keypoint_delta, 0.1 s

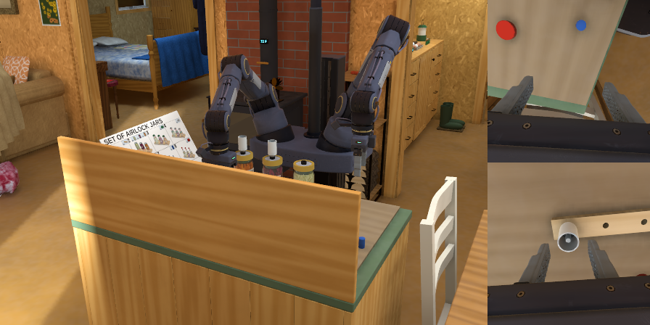R -100 666 1572, 0 100 1, -85 0 52, 50. L 368 622 1582, 0 100 0, 37 0 93, 92. Base. Camera 783, -1 35 94, 100 3 0

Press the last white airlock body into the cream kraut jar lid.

R501512500 L500500500 B500500500
